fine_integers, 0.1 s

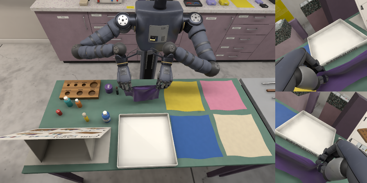R 450 -191 151, 6 19 -98, 100 -1 6, 0, tips 13 45 122, 21 56 125, 3 55 125, -12 49 119, -28 51 109. L 451 -30 152, 6 -19 -98, -100 1 -6, 0, tips 16 -36 125, 20 -50 126, 5 -46 125, -13 -47 122, -28 -49 109. Base. Camera 978 -198 826, -59 6 -80, 6 100 3
45008,-19091,15068,-21483,-21411,-2692,0,1312,4530,12191,2077,5554,12550,266,5461,12499,-1189,4875,11929,-2763,5068,10938,45130,-2983,15166,21303,-21679,2683,0,1631,-3650,12521,2020,-5014,12555,482,-4619,12500,-1261,-4691,12169,-2792,-4905,10942,0,0,0

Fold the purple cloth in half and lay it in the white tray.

45949,-19208,16064,-21643,-21533,-3108,0,2011,7426,10490,1942,3454,11588,484,4473,12021,-1187,4857,11920,-2754,5065,10938,46164,-3050,16137,21374,-21828,3080,0,1740,-5828,11713,2009,-3841,12037,494,-4160,12243,-1261,-4685,12170,-2783,-4901,10942,4,0,2
